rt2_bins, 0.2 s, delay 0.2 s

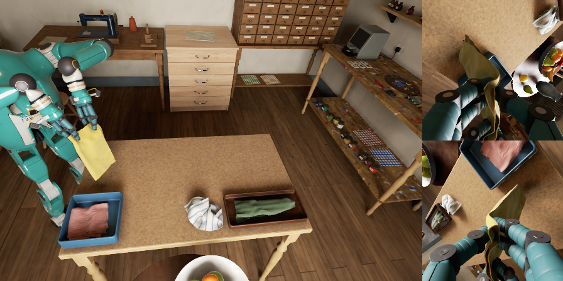R 570 -53 327, 46 18 -87, -88 -1 -47, 0, tips 0 -7 146, 12 6 148, -12 5 147. L 571 25 326, 46 -19 -87, 88 2 47, 0, tips 0 7 146, 12 -4 147, -12 -5 148. Base. Camera 1337 -381 1000, -35 63 -69, 84 54 7

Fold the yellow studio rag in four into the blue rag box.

0 128 128 128 128 128 128 255 128 128 128 128 128 128 128 128 128 128 128 128 128 128 128 255 128 128 128 128 128 128 128 128 128 139 100 138
